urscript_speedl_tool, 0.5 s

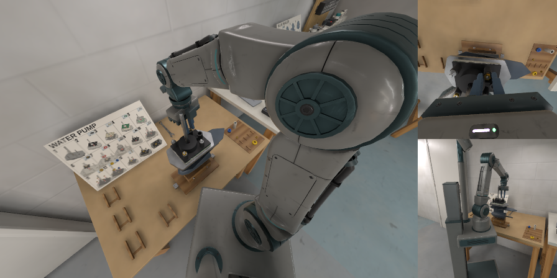R -78 427 352, 8 99 -6, 61 0 79, 19. Base. Head 9 55. Camera 739, 0 82 58, 100 0 0

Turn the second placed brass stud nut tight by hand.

speedl(in_tool([0.000, 0.002, 0.000, 0.22, 0.00, 2.06]), a=5)
rq_move(233)
set_base([0.000, 0.000, 0.000])
set_head([0.00, 0.00])
